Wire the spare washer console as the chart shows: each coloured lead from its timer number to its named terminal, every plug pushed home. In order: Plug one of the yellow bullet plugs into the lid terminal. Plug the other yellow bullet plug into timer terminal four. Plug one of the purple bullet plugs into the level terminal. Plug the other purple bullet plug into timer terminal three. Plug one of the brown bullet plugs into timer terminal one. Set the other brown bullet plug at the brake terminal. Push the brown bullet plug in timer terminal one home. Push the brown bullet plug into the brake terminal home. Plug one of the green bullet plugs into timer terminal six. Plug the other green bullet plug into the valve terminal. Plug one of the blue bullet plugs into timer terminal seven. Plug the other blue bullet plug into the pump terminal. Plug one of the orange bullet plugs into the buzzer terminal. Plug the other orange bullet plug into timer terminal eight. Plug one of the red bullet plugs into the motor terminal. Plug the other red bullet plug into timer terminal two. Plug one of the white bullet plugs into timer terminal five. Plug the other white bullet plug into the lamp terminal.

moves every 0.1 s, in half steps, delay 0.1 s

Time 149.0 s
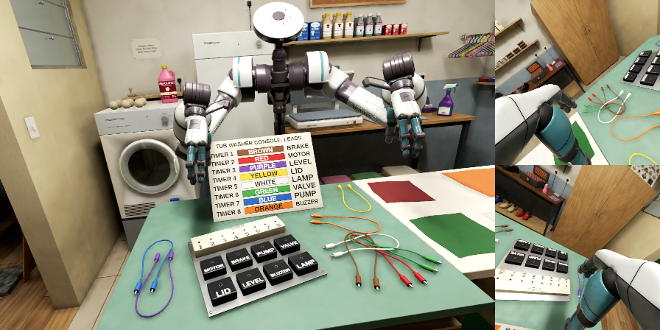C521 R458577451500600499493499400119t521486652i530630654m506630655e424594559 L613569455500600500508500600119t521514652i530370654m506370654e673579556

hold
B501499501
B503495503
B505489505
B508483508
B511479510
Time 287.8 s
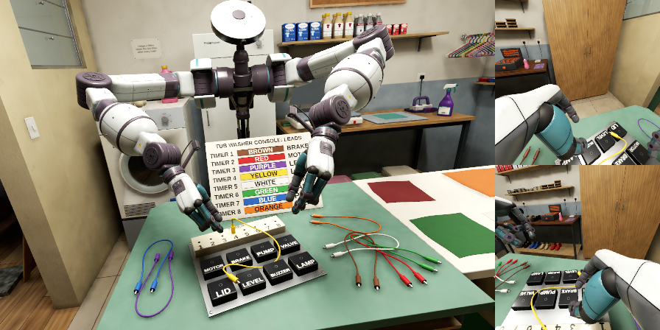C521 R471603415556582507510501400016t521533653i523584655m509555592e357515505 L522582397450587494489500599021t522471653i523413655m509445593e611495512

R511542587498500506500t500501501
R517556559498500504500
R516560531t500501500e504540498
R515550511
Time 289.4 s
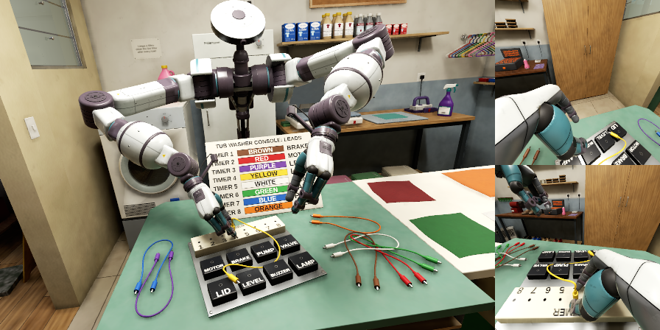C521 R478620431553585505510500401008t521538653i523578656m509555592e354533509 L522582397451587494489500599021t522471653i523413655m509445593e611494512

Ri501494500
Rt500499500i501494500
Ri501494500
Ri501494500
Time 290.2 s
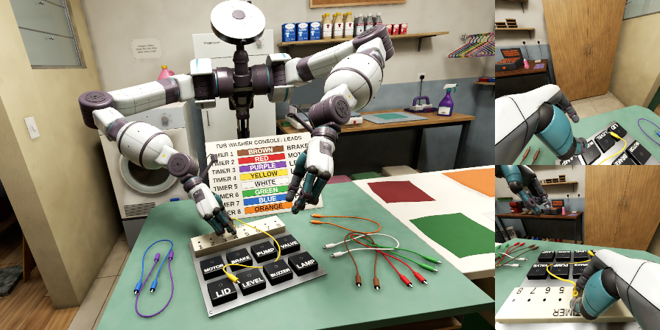C521 R478621431553585505510500401001t521541653i525569655m509555591e354533509 L522582397451587494489500599021t522471653i523413655m509445593e611494512

Ri503480492m500500496
Rm500500496
Rm500500496
Rm500500496
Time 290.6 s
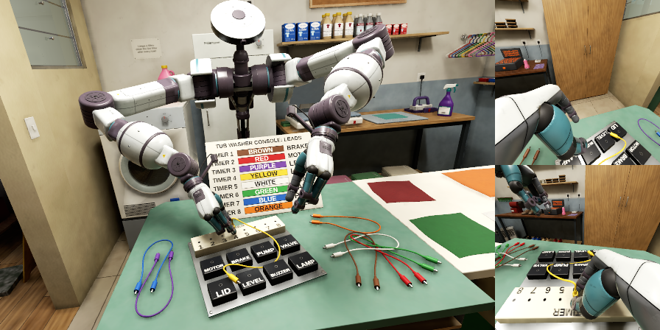C521 R478621431553585505510500401000t521541653i524568655m509554586e354533509 L522582397451587494489500599021t522471653i523413655m509445593e611494512

hold
Rm500500496
hold
hold
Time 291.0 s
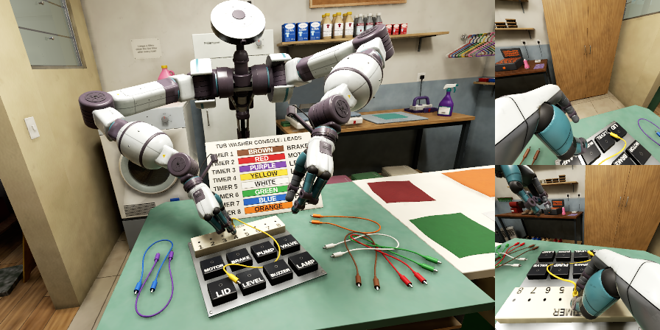C521 R478621431553585505510500401000t521541653i524568655m509554581e354533509 L522582397451587494489500599021t522471653i523413655m509445593e611494512

Rm500501498
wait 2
R498496502
R498492502
R500490500
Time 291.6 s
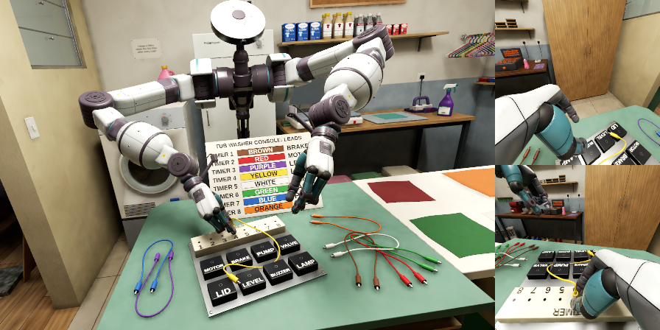C521 R478620431553585505510500401000t521542653i524569655m509555579e354533509 L522582397451587494489500599021t522471653i523413655m509445593e611494512

R500488500
R500486500
R498486500
R498486500
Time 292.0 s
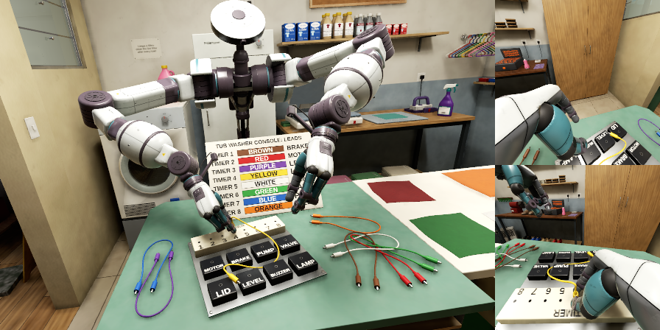C521 R478619431553585505510500401000t520541653i525568655m509555579e354532509 L522582397451587494489500599021t522471653i523413655m509445593e611494512

R498490502
R500492502
R500488500e500484498
R500484500
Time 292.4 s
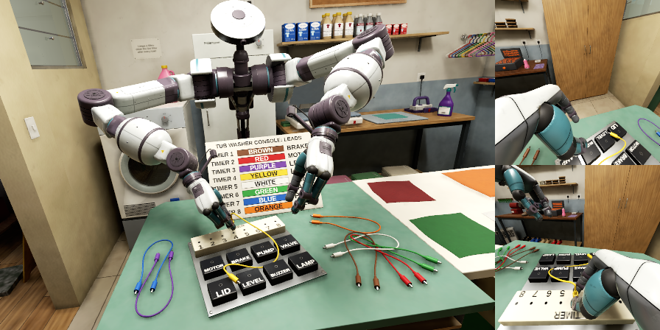C521 R478616431553585505510500400000t520541653i525568655m509555579e353531509 L522583397451587494489500599021t522471653i523413655m509445593e611494512

R502482500
hold
R500496500
hold
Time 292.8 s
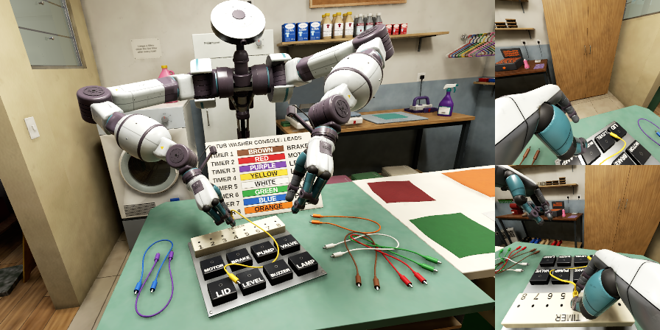C521 R478613431553585505510500401000t520541653i525568655m509555579e353528509 L522582397451587494489500599021t522471653i523413655m509445593e611494512

hold
hold
R500496500t504520493m500501500 Lt500498500i500502500
R500492498
R500486494 Lt500492499i501508499m500500497
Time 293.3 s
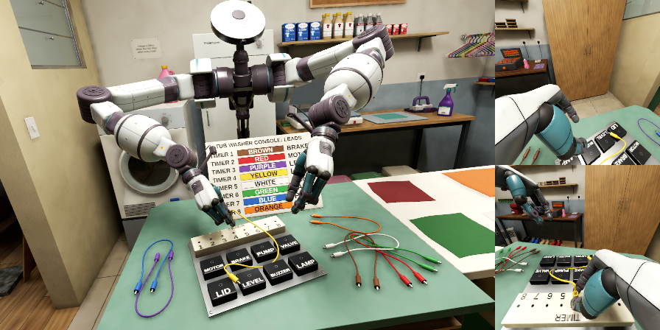C521 R478613431553585505510500401000t520541653i525568655m509555579e353528509 L522582397451587494489500599021t522470653i523413655m509445593e611494512

R500478492500500502500 Lt500499500i500502500m499500500
R503464488500500504500 Lt500494499i500505499m500500499
R503448482500500504500 Lt499503501i499497501m500500502
R501426474500500506500e513442489 Lm500500501
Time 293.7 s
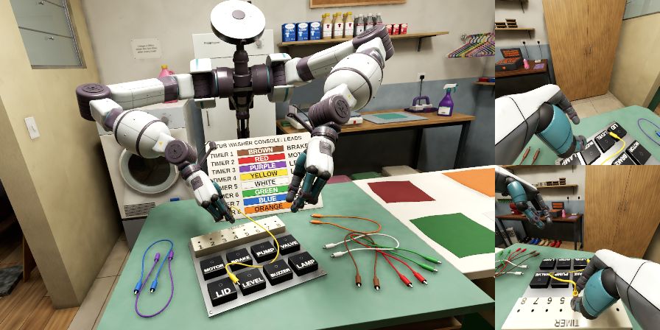C521 R478608429552585505510500401000t521542653i524568655m509556579e353525509 L522582397451587494489500599014t522466653i523418654m508445592e611494512

R502406468500500508500e515428489
R504392464500498508500e519426489 Lt500501500
R504392466499498510500e519430491
R504390464499500510500e521434491
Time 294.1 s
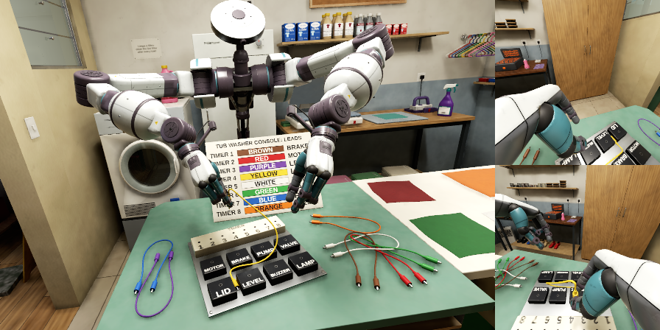C521 R478589422548588505510500401000t521542653i525568655m509556579e356511507 L522582397451587494489500599017t521468654i522415655m508446593e611494512

R504388464499500510500e520438493
R504386466499500510500e527440491
R504386466499500512500e526440493
R504388466499500512500e533444490
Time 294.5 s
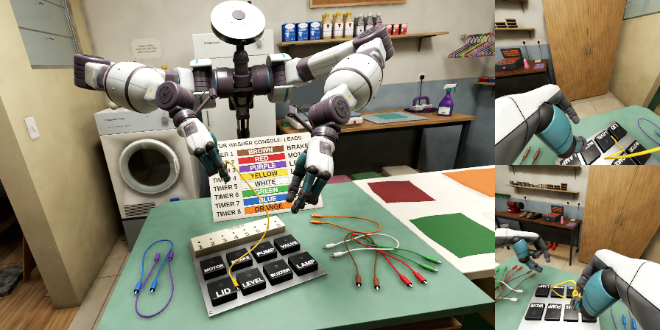C521 R479565415541591504510500401000t521542653i525568655m509556579e360498505 L522582397451587494489500599017t521468653i522415655m508446593e611494512

R506388466499500512500e532444492
R510388468499500512500e534446492
R515390473499498512500e543446488 L502500502
R529388480497498512500e553438489 L512498509
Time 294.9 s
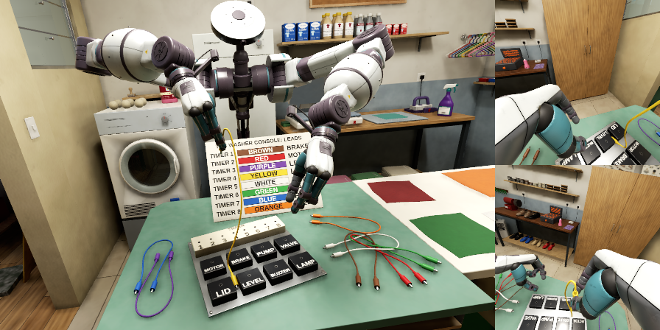C521 R479541408533594504510501401000t521542653i524568655m509556579e367486504 L522583397451587495489500599017t521468653i522415655m508446593e611495512

R545394490497500514500 L527500517
R566412510497500516500 L552508535e558526539
R587420523497500516500 L576498546e577524560
R600452539497500516500 L593504559e578518568
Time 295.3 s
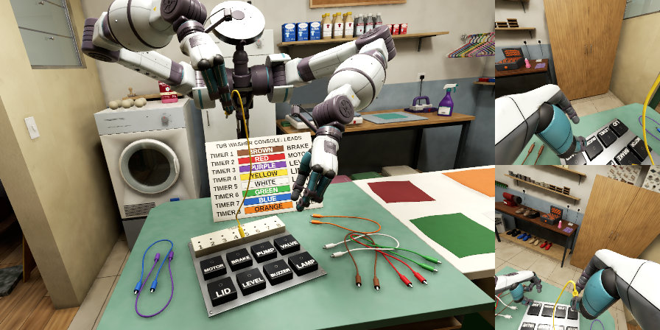C521 R488519406525597503511500401000t521542653i525568655m509556579e379473501 L527583401451587494489500599017t521468653i522415655m508446593e617496516

R603478552497500516500 L597504565e576508576
R601496558497500514500 L597508567e572506580
R599502557499500510500 L593508563e572524584
R597516557499500510500 L593516563e571538590
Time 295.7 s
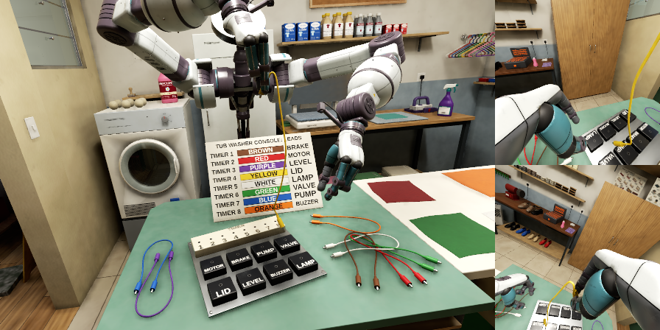C521 R509512416514599501511500401000t521542653i525568655m509556579e397461498 L548583414450587494488501599017t521468653i522415655m508446593e634499532

R597530555499500510500 L597524563
R589546551499500510500 L595528561
R576570544500500508500e571500484 L589542561
R549588529e547510484 L577562552
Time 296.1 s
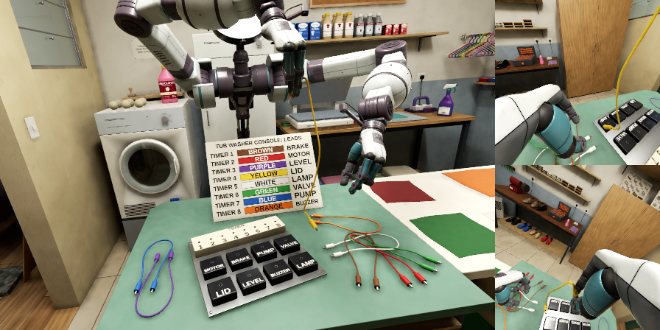C521 R532521429505600501511500401000t521542653i525568655m509556579e418457494 L571589430450587494489501599017t521468653i522415655m508446593e650508556

R523592513500500502500e529522482 L562578541
R504580504i503481493e513526483 L537590524e513550523
R498556498 L516590509e502548498
R498532498 L504572502
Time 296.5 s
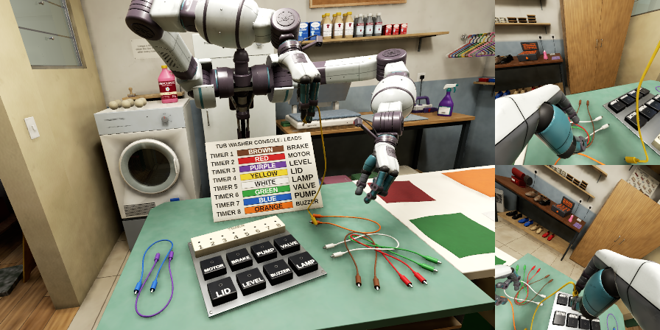C521 R537539432504600501511500401000t521542652i524569655m509556579e422462491 L582606437450586494489500599017t521468653i522415655m508446593e653518561

R500518500 L500542500
R500506502 L500518500
hold
hold
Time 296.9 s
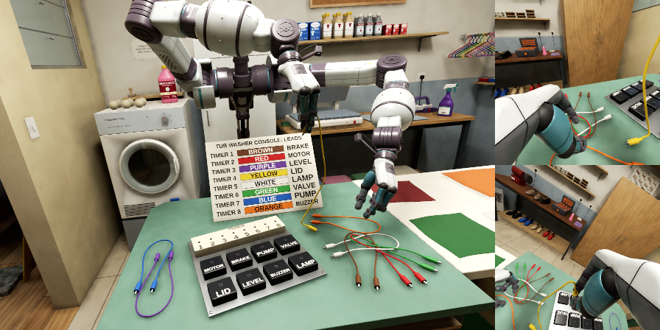C521 R537542432504600501511500401000t521542652i524569655m509556579e422463490 L582615437450586494489500599017t521468653i522415655m508446593e653520559

hold
hold
hold
hold
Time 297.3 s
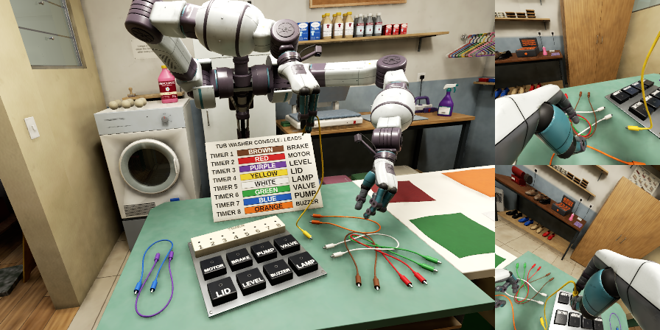C521 R536542432504600501511500401000t521542652i524569655m509556579e422463490 L582615437450587494489500599017t521468653i522415655m508446593e653520559

R500500500
hold
hold
hold
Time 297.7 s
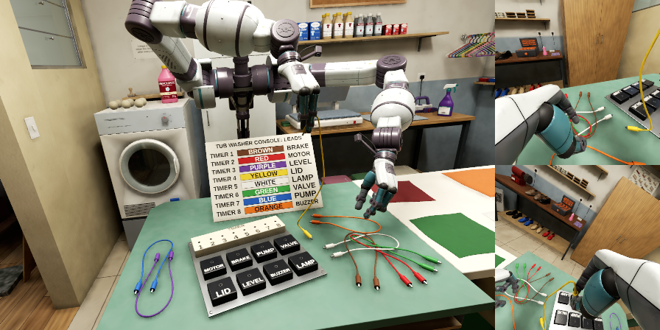C521 R536542432504600501511500401000t521542652i524569655m509556579e422463490 L582615437450587494489500599017t521468653i522415655m508446593e653520559

hold
hold
hold
hold
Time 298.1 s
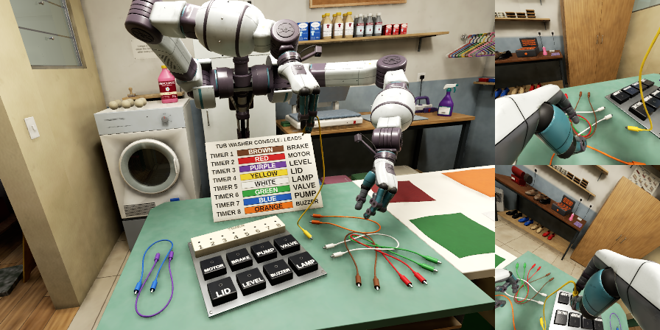C521 R536543432504600501511500401000t521542652i524569655m509556579e422463490 L582615437450587494489500599017t521468653i522415655m508446593e653520559

hold
hold
hold
hold
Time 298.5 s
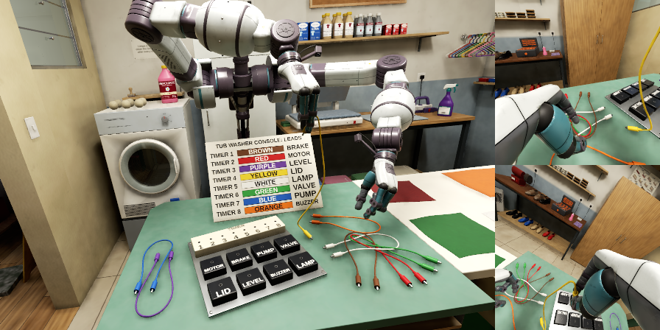C521 R536543432504600501511500401000t521542652i524569655m509556579e422463490 L582615437450587494489500599017t521468653i522415655m508446593e653520559

R502494498
R504488494
R506482492
R508480492
R506482492
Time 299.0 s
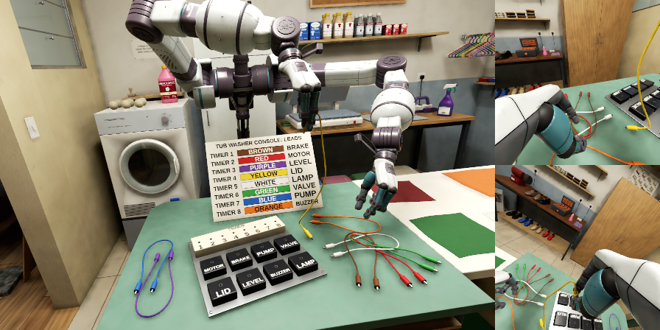C521 R537540431504600501511500401000t521542652i524569655m509556579e423463490 L582615437450587494489500599017t521468653i522415655m508446593e653520559

R504486494
hold
hold
hold
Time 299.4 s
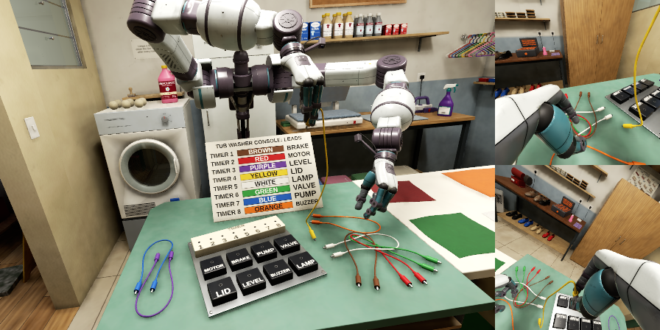C521 R538537430504600501511500401000t521542652i524569655m509556579e424462490 L582615437450587494489500599017t521468653i522415655m508446593e653520559

hold
hold
hold
hold
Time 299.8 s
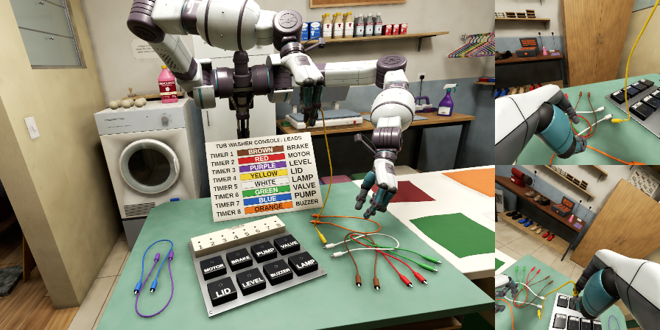C521 R538537430504600501511500401000t521542652i524569655m509556579e424462490 L582615437450587494489500599017t521468653i522415655m508446593e653520559

hold
hold
hold
hold
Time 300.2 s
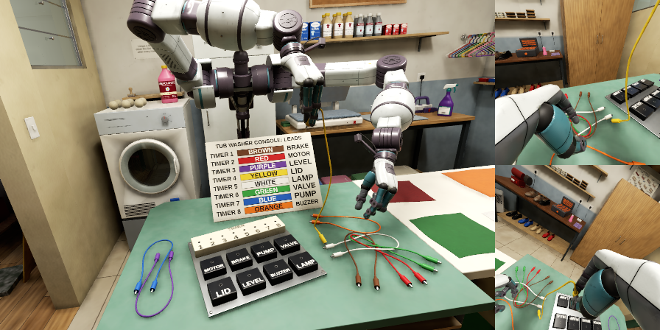C521 R538537430504600501511500401000t521542652i524569655m509556579e424462490 L582615437450587494489500599017t521468653i522415655m508446593e653520559

hold
hold
hold
hold
L494498504502506494500t500501500
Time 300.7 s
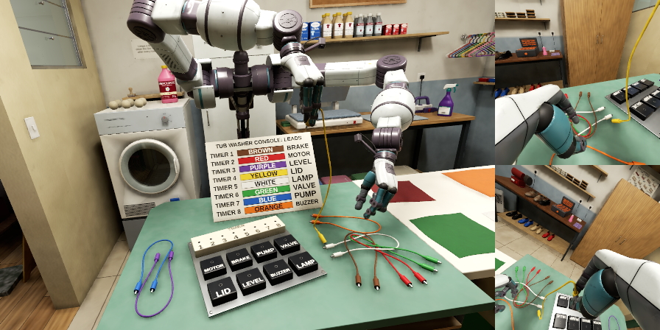C521 R538537430504600501511500401000t521542652i524569655m509556579e424462490 L582615437450587494489500599017t521468653i522415655m508446593e653520559

L486494507503514488500i500499500
L471488512503526478500
L457488520504536468500t500501500
L447484521502544460500e478460459
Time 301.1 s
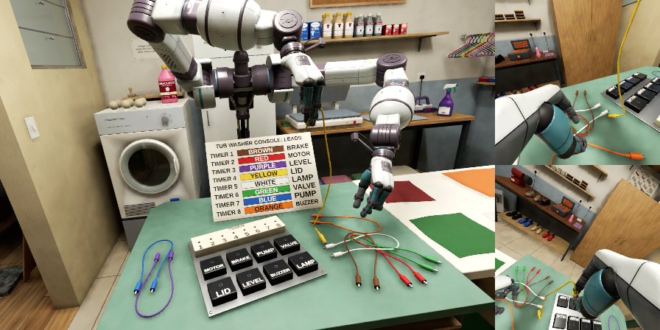C521 R538537430504600501511500401000t521542652i524569655m509556579e424462490 L580614439458591500499499600018t521469653i523415655m508445593e652518557

L443486525500548456500e474460455
L441486525496548456500e478482461
L439490525492548458500e480490465
R502500500t505519494 L439494523490550459500
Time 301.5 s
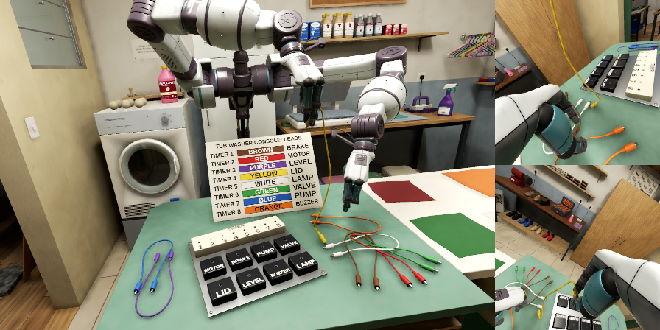C521 R538537430504600501511500401000t521542652i524569655m509556579e424462490 L569611445490599508533496594019t521469653i523415655m508445593e647511549

L435494515486550459500
L430508506482548461500
L424516494478548465500e453490435
L427526476480544469500
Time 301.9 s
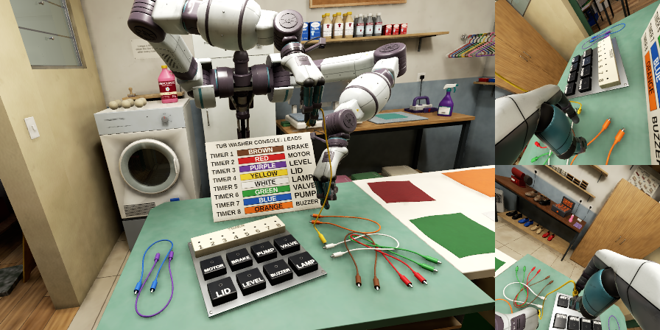C521 R538537430504600501511500401000t521542653i524569655m509556579e424462490 L555611448524597492566490574019t521469653i523415655m508445593e638508535

L434536462479538475500
L449544451481534479500
L465546444481530483500
L489540447485520489500e470524466
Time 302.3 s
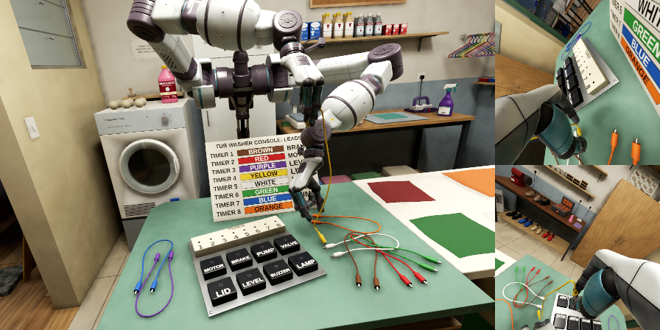C521 R538537430504600501511500401000t521542653i524569655m509556579e424462490 L543618440535589472581486557019t521469653i523415655m508445593e629510524

L508534456490512493500
L516524469
L515518481498502500500
L509512488
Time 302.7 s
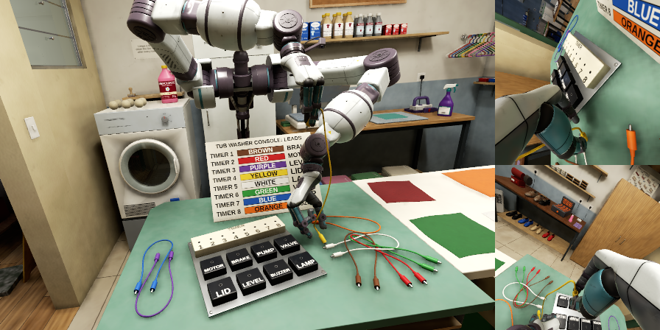C521 R538537429504600501511500401000t521542653i524569655m509556579e424462490 L543625429537584462586484549019t521469653i523415655m508445593e624514519

L504508494
hold
hold
hold
